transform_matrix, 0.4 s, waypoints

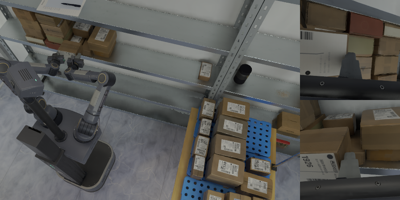R 535 129 1167, 92 30 -25, 30 -95 -4, 0. L 485 281 1169, 81 47 -34, -50 87 1, 0. Base. Camera -354 -775 2583, 46 17 -87, 38 -92 2
right matrix: 0.248 0.295 0.923 0.535 0.038 -0.955 0.295 0.129 0.968 -0.038 -0.248 1.167; gripper: 0.000
left matrix: -0.302 -0.499 0.813 0.485 -0.163 0.867 0.471 0.281 -0.939 0.010 -0.343 1.169; gripper: 0.000
base: 0.000 0.000 0.000

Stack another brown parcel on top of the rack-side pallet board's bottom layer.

right matrix: 0.242 0.328 0.913 0.527 0.035 -0.944 0.329 0.138 0.970 -0.048 -0.239 1.170
left matrix: -0.299 -0.467 0.832 0.486 -0.160 0.884 0.439 0.267 -0.941 -0.002 -0.339 1.172
base: -0.027 -0.065 0.000
